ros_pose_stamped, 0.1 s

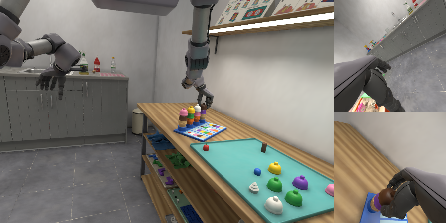R 554 -491 902, 0 0 -100, 35 -94 0, 45, tips 15 14 124, 23 74 126, 5 74 126, -11 41 61, -27 39 55. L 312 333 1008, 9 21 -97, -76 -61 -21, 96, tips 15 12 123, 26 -105 124, 5 -106 125, -16 -106 122, -40 -102 103. Base. Camera -678 14 1211, 94 -20 -27, -19 -98 8
right_pose: {position: {x: 0.5539, y: -0.4909, z: 0.9024}, orientation: {x: -0.985, y: -0.175, z: -0.001, w: 0.002}}
right_gripper: {position: 0.0446}
right_thumb: {thumb_x: 0.0149, thumb_y: 0.0141, thumb_z: 0.1243}
right_index: {index_x: 0.0229, index_y: 0.0739, index_z: 0.1257}
right_middle: {middle_x: 0.0050, middle_y: 0.0735, middle_z: 0.1256}
right_ring: {ring_x: -0.0115, ring_y: 0.0408, ring_z: 0.0608}
right_little: {little_x: -0.0274, little_y: 0.0388, little_z: 0.0551}
left_pose: {position: {x: 0.3121, y: 0.3333, z: 1.0080}, orientation: {x: -0.898, y: 0.423, z: 0.005, w: 0.117}}
left_gripper: {position: 0.0960}
left_thumb: {thumb_x: 0.0150, thumb_y: 0.0120, thumb_z: 0.1231}
left_index: {index_x: 0.0259, index_y: -0.1054, index_z: 0.1244}
left_middle: {middle_x: 0.0050, middle_y: -0.1062, middle_z: 0.1253}
left_ring: {ring_x: -0.0161, ring_y: -0.1063, ring_z: 0.1217}
left_little: {little_x: -0.0397, little_y: -0.1020, little_z: 0.1032}
base: {forward: 0.0000, left: 0.0000, turn_left: 0.000}

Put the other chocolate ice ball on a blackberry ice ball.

right_pose: {position: {x: 0.5535, y: -0.4919, z: 0.9154}, orientation: {x: -0.985, y: -0.175, z: -0.001, w: 0.001}}
right_gripper: {position: 0.0491}
right_thumb: {thumb_x: 0.0149, thumb_y: 0.0111, thumb_z: 0.1243}
right_index: {index_x: 0.0229, index_y: 0.0769, index_z: 0.1257}
right_middle: {middle_x: 0.0050, middle_y: 0.0765, middle_z: 0.1256}
right_ring: {ring_x: -0.0115, ring_y: 0.0408, ring_z: 0.0613}
right_little: {little_x: -0.0274, little_y: 0.0388, little_z: 0.0557}
left_pose: {position: {x: 0.3119, y: 0.3333, z: 1.0080}, orientation: {x: -0.898, y: 0.423, z: 0.005, w: 0.117}}
base: {forward: 0.0001, left: 0.0001, turn_left: 0.000}
